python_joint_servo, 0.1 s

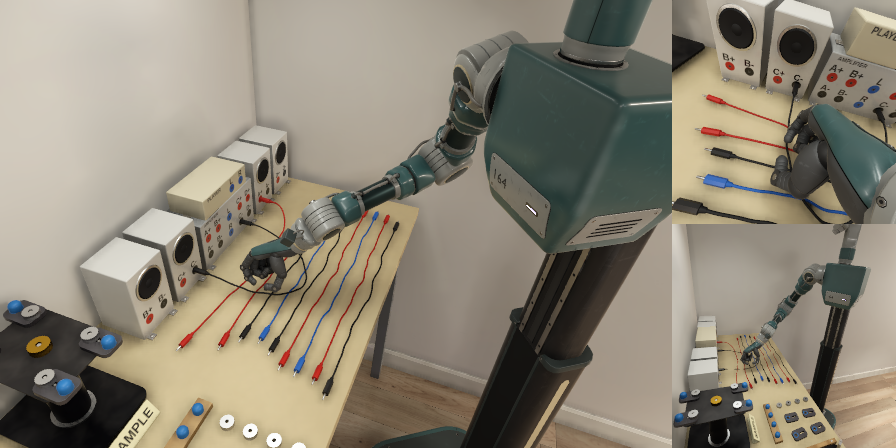R joints -19 37 -9 107 2 -46 81, 432 -289 48, 26 30 -92, 75 -66 0, 10, tips 17 29 106, 17 65 108, 6 43 74, -10 41 65, -21 39 59. Torso joints 875. Base. Camera 475 440 776, -22 -77 -60, -97 25 4
arm.servo_j([-0.326, 0.650, -0.157, 1.872, 0.031, -0.806, 1.418])
arm.gripper.move(0.010)
arm.move_thumb(0.017, 0.029, 0.106)
arm.move_index(0.017, 0.065, 0.108)
arm.move_middle(0.006, 0.043, 0.074)
arm.move_ring(-0.010, 0.041, 0.065)
arm.move_little(-0.021, 0.039, 0.059)
torso.move(0.875)
base.move(0.000, 0.000, 0.000)

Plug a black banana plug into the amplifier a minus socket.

arm.servo_j([-0.249, 0.592, -0.256, 1.802, -0.010, -0.744, 1.350])
arm.gripper.move(0.009)
arm.move_middle(0.006, 0.044, 0.074)
